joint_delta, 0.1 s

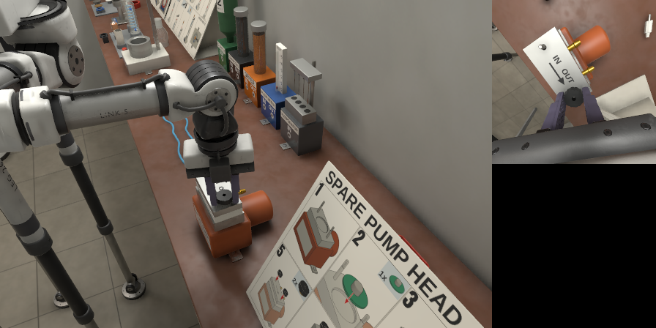R joints 99 104 -89 118 103 -84 107, 570 -267 148, 0 1 -100, 100 3 0, 28. Torso joints 629. Base. Camera 601 -773 662, 2 75 -66, 100 -7 -5

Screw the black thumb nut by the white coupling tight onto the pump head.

R499523483499518522762492 T501 B500500500
